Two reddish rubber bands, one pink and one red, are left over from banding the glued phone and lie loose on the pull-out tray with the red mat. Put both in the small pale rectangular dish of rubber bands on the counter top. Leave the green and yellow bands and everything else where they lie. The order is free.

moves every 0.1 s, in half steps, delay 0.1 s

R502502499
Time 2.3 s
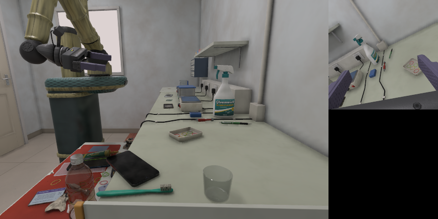C512 R450487410597515517511533406110e403409437

R499520494503506507500
R498546486509514518496
R498564481512518525500
R497568479512520530494
R493568477512520530500
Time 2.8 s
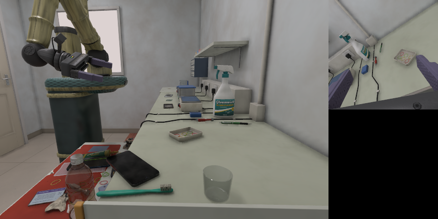C512 R449497407596528508496540408100e405410435

R492568479514520529494
R492570479514520529500
R492570479512520530495
R491570480512522530500
R491568480512522530494
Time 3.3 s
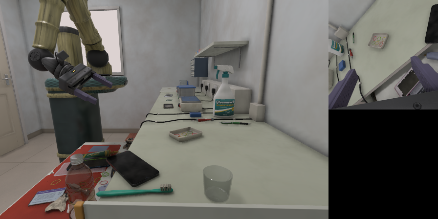C512 R447516400584554494465545418089e412413433

R491570480512520530500
R491568480512520530494
R491568480514522529500
R489568481514522529494
R489566481512520530500
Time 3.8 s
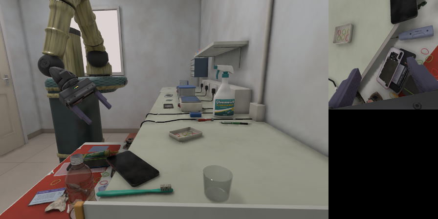C512 R444535395565575488439542433071e421419430

R489566481512520530494
R490566483512520530500
R488568484512520530495
R489566485512520530500
R490566487512522530500
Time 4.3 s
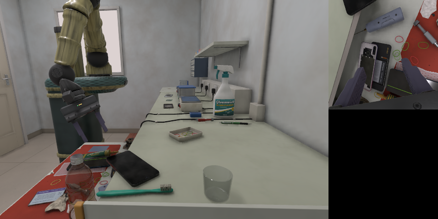C512 R440552390540591488418529451060e433428428

R490564489512522530500
R490564489511520528500
R491564491511520528500
R490566494512520530497
R494562496511520528500
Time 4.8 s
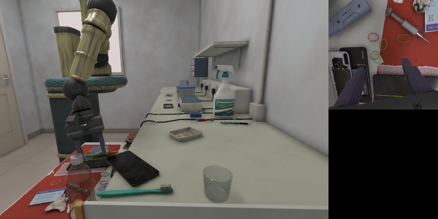C512 R438568388515599493406512468058e446440427

R495558498510518522500
R495540498507512514500
R497518499
hold
R503502501
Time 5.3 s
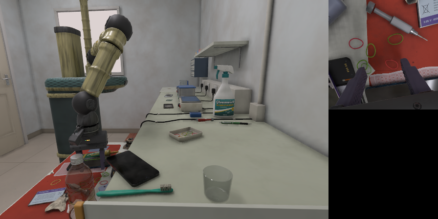C512 R436578387500600499402500479057e459456429

hold
hold
hold
R504504500
hold
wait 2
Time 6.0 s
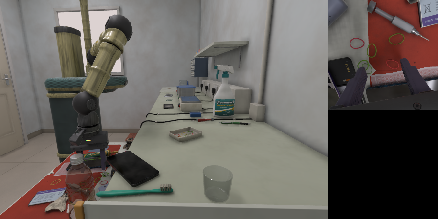C512 R437578387501600498402500479057e459456429

R487510506500500500474
R474520510
R476526509
R489528505
R498526501
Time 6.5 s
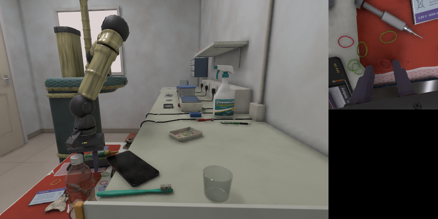C512 R432582389501600499402501479031e455458426

R502520499
R502512499
hold
hold
hold
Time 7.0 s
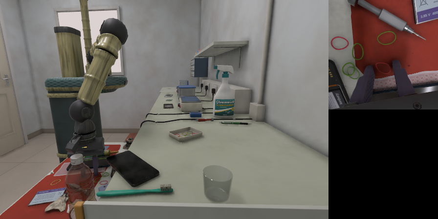C512 R432585389501600498402501479031e455460426

R503506501501500502476
hold
hold
R497504499498500501500
R497502499
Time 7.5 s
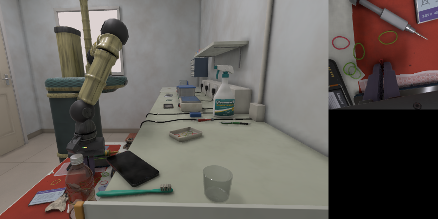C512 R433585389501600499402501479004e455460426

R499486498493500499500e496480502
R503466496486500498500e486452502
R509460496481500498500e471438498
R510468498481500498500e468444497
R511472499480500496500e484458503
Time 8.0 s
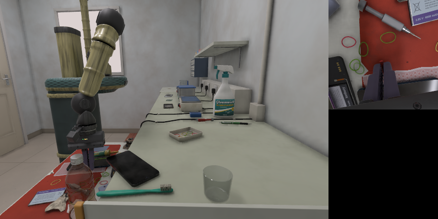C512 R433578388503599488402500479004e452452426

R516472501480500496500
R521470501476500496500
R528468498471500494500
R532464494466500494500
R531464494469500495500
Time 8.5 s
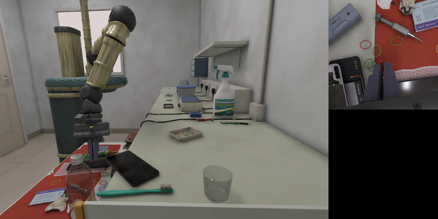C512 R439569388508594466402501479004e462447434

R518478496479500497500
R507494497
hold
hold
R523482507500498500500
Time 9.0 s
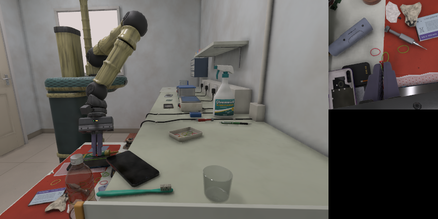C512 R442565387510588454402500479004e472449442

R545460512500494500500
R566446518500486500500
R576446521500478500500
R585450522499476498500
R591456524499476498500
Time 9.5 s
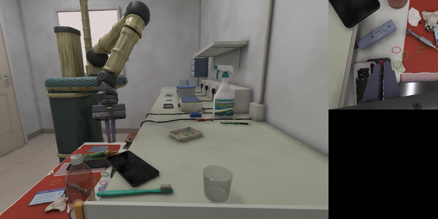C512 R459552392517588456406501465004e475435453

R595466524498476501500
R598474525497476499500
R600484526499476498500
R600492526499476498500
R600498526499476498500
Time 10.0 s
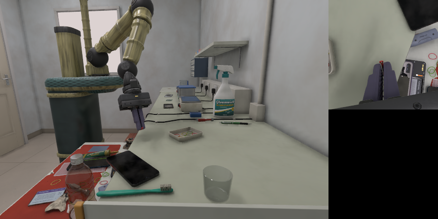C512 R485545399527587459416501445004e479428464

R601502527497476499500
R600502526497476499500
R599504526499476498500
R593506525499478498500
R586510524499480498500
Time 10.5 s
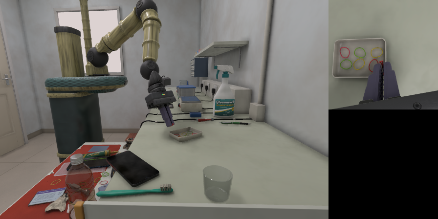C512 R509545406536586464429500430004e482429469

R568516519500488500500
R550518512500494500500
R528514507
hold
hold
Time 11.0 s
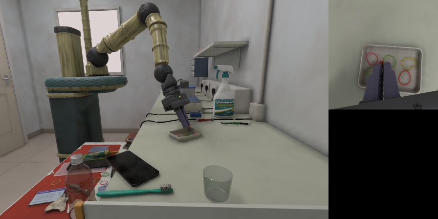C512 R522548410539586467435500424004e485432470

hold
hold
hold
R503514496
R505524496
R505526496
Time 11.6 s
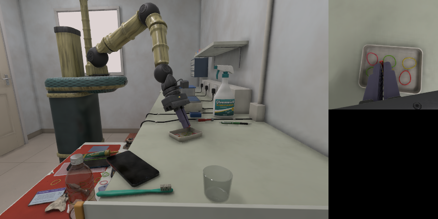C512 R522549409539586467435500424004e485433470

R504520498500500500510
R502512499
R502510499500500500525
hold
hold
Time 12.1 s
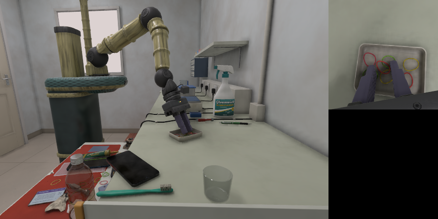C512 R522553409539586467435500424032e487437470

hold
hold
hold
R495472498
R483444492500502500500
R451446476501510502500
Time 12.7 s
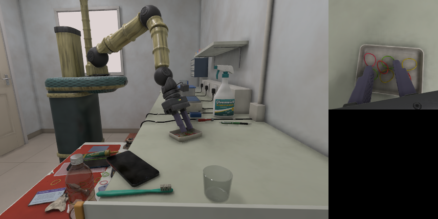C512 R521547408539586467435500424032e484432469

R425468462501520502503
R410490454501526502500
R405502454501526502500
R402506451501526502500
R400508452501526502504
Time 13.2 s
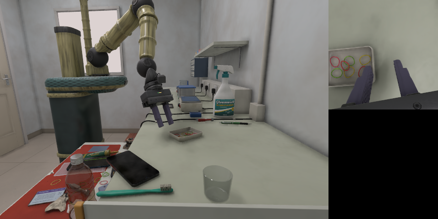C512 R496543396530587460420500440035e477427463

R400512452501526502500
R403516453501526502500
R404524455504526503500
R410532458506522504500
R432536468511512506500
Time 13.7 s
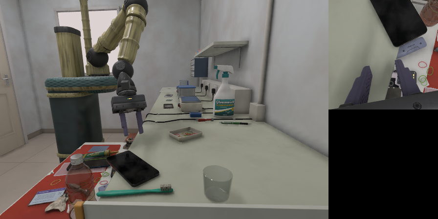C512 R472547385520588456409500459039e472429454

R454536482516504506503
R464534488519502507500
R469532490517500508500e409500433
R477528489514500507500e430506449
R485526492511500504500e475518474
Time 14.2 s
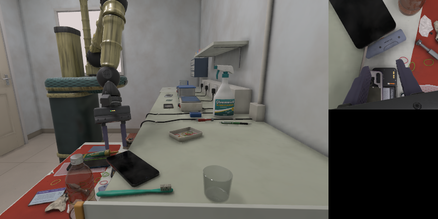C512 R459556380512595470407500463042e451431434

R489528494511498504500e513526494
R489528496511498506500e529534502
R487528495511500506500e529534502
R484532494511502506500e528542498
R479552492519500507500e532570492
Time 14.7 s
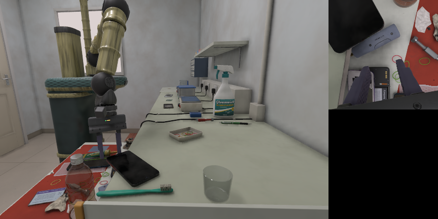C512 R455562379509597479407500462042e456438434

R472572491527500510500e527600483
R473572495525500510500e513594481
R481558498518500509500
R491532500509500505500
R500512500
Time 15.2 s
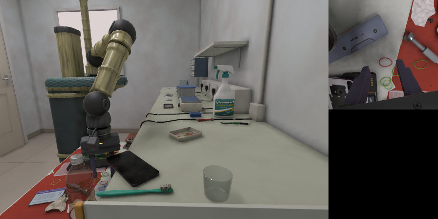C512 R449578378500600498407500462042e462460430

hold
hold
hold
hold
R499518498500500500490
R496534497
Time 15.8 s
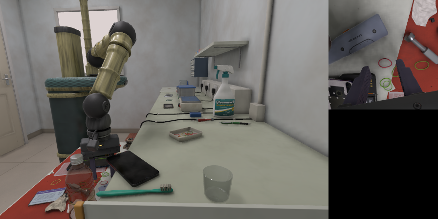C512 R449578378500600498407500462042e462462430

R499538498
R502528499
R501516502
hold
R502508499500500500475
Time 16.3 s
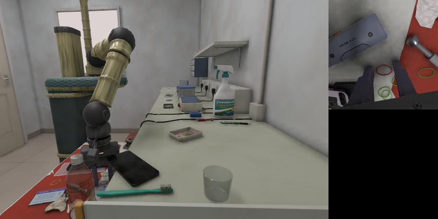C512 R449585378500600498407500462032e461467429

hold
hold
R495506498500500500497
hold
R497506499498500501507
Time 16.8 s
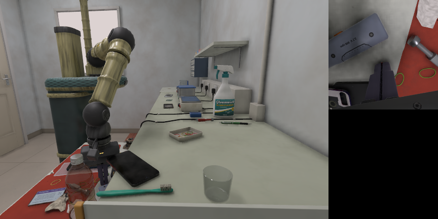C512 R449585378501600499407501462001e461467429

hold
hold
R499496498497500499500
R501476497490500498500
R507458497481500493497
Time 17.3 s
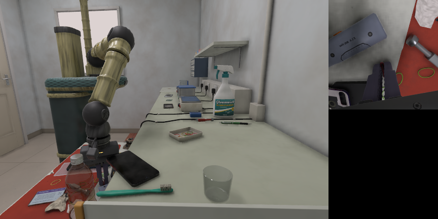C512 R448584377502600496407500462005e460466428

R516452497473500489500
R517460499473500489506
R513472500480500494500e427440477
R510484506489500496500e455466488
R511492508494500496500e503486507
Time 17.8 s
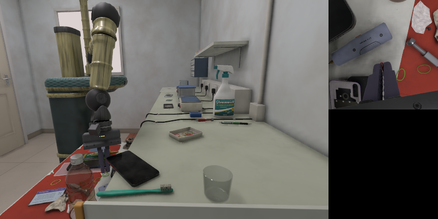C512 R452573377510596475407500463004e447446425

R510492502492498497500e540494523
R513488499488498497500e554500530
R513488499487500495500e557504533
R520480500481502491500e585514553
R529470500471502489500e605524572
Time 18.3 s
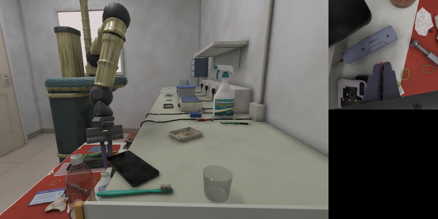C512 R455569378515592465407501463004e462447434

R526472499474500492500e572518554
Re528508522
hold
hold
hold
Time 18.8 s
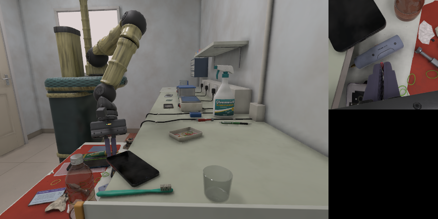C512 R458565378518587454407500462004e472449441

hold
hold
R503470501500498500500
R509438505500494500500
R526420512500488500500
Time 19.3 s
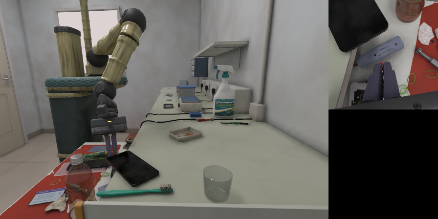C512 R459559378520587455408500461004e470443443

R547422520500482500500
R569438529500482500500
R584458538500482500500
R596478543500480500500
R598492544500480500500
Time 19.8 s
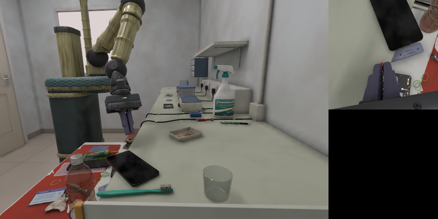C512 R474544385526587458415500447004e470429451

R598502544499482498500
R596506545499482498500
R596508545500482500500
R596508543500482500500
R593512542499482498500
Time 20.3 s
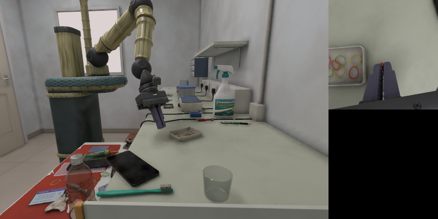C512 R503544399534586463426500432004e479428463

R588514541499484498500
R568518532498490501500
R548518522500494500500
R526514512
R510506502
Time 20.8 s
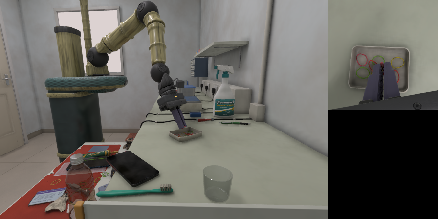C512 R519548407538586466433500426004e483432468

hold
hold
R499514498
R496524497
R499524498
R502518499498500501510
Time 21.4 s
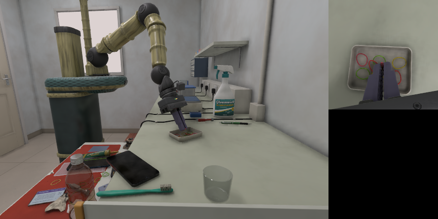C512 R518551406538586466433500426004e485435468

R502512499
R503510501500500500525
hold
R502504499
hold
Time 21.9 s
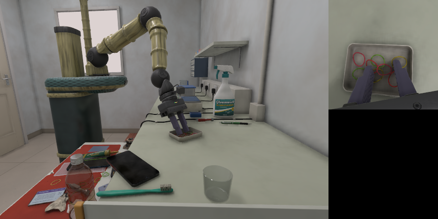C512 R518553406538586466433500426033e486437468

hold
hold
R500476500
R497448504500500500512
R488428512
R478424524500500500516
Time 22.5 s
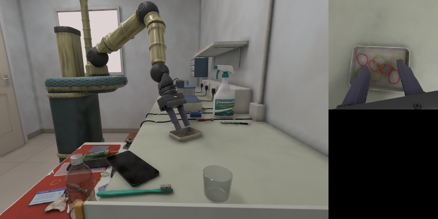C512 R517543407538586466433500426045e482428469

R467428533
R459438539501500502510
R461454538
R468468531
R484484518
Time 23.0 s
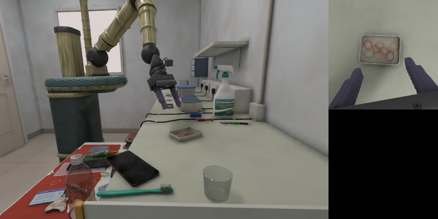C512 R508528416538586465433500426070e475413477

hold
hold
R502504499
hold
hold
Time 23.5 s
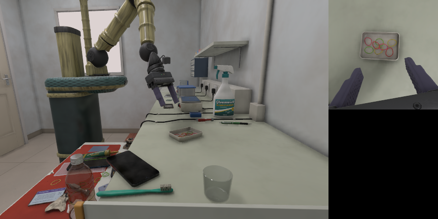C512 R506527418538586466433500426070e473410479

hold
hold
hold
hold
hold
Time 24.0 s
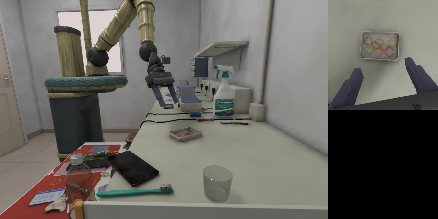C512 R506527417538586466433500426070e473410479

hold
hold
hold
hold
hold
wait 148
done
